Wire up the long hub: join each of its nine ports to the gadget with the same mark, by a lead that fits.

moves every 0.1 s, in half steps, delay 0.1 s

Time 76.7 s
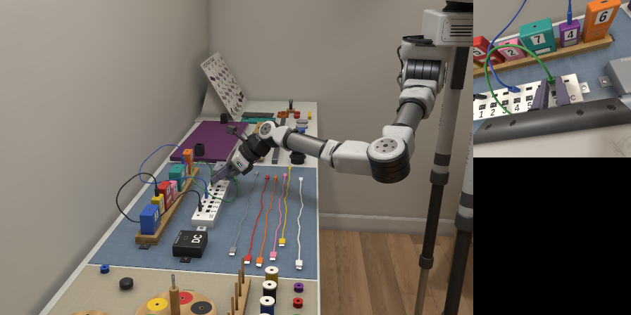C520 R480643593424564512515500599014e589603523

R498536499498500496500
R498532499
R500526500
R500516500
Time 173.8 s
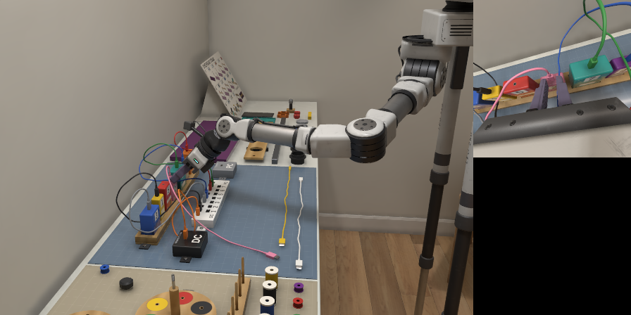C520 R454634575428568512518501598017e576591528

R543440493493504486500e511446475
R553424485488506474500e500414479
R564418476483508461500
R572438451478512455500
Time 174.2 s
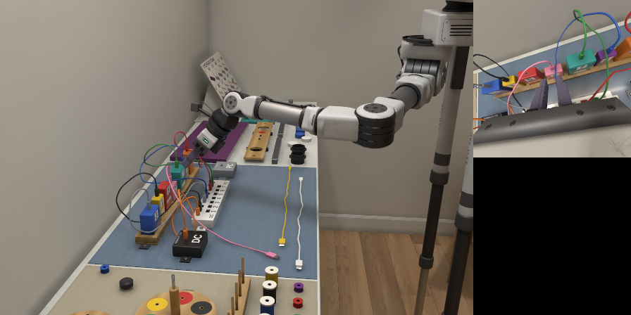C520 R464620573438578510521504598017e579581523

R577468429478514452500
R582494409480512450500
R581510401480512450505e512452492
R576522394478512449500
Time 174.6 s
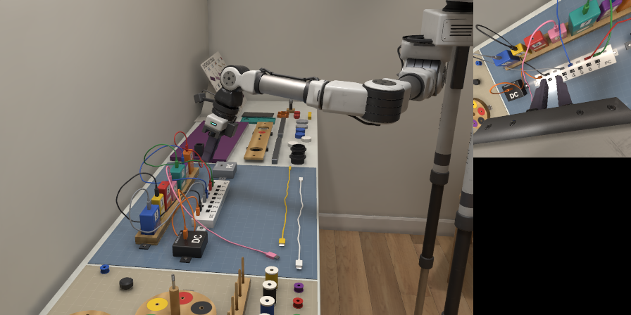C520 R481614557469595501532510594017e581566520

R573528391477512451510
R570536392477512451500
R569540390477512451505e495488506
R569538390477512451500e486490509
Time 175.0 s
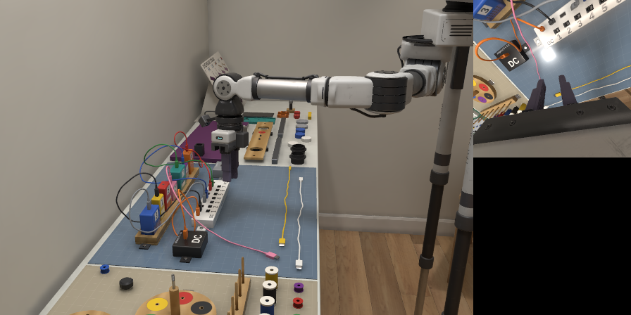C520 R497621535503599487544511589032e582560519

R567536389477512451506e485496511
R565538392478512452500e481504513
R561540399478510452500
R548546420479510458500
